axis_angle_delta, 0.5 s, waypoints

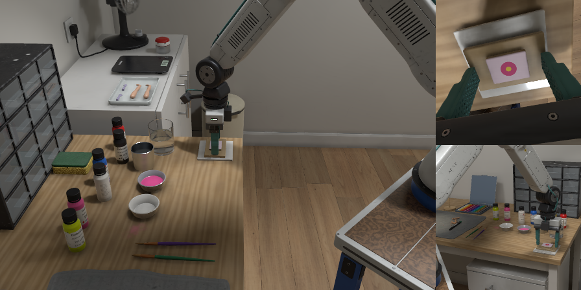R 812 148 781, 0 0 -100, 71 -71 0, 74. Camera 65 821 1407, 62 -57 -53, -68 -74 0

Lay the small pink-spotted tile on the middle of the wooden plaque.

position: -0.7 -0.7 5.8; gripper: 11.0
